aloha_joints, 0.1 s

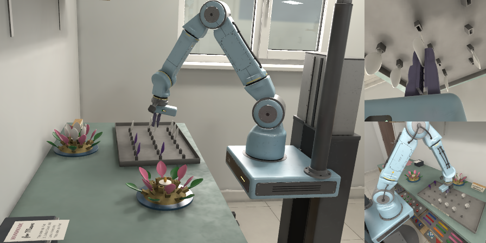R joints 26 29 -2 120 3 25 57, 469 -211 92, 16 -4 -99, 97 -16 17, 3. Torso joints 473. Base. Camera 580 1236 508, -15 -95 -27, -99 14 4
[0.462, 0.508, -0.039, 2.097, 0.045, 0.439, 0.990, 0.04, 0.473, 0.000, 0.000, 0.000]

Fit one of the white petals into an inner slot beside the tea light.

[0.450, 0.500, -0.043, 2.101, 0.044, 0.442, 0.998, 0.00, 0.473, 0.000, 0.000, 0.000]
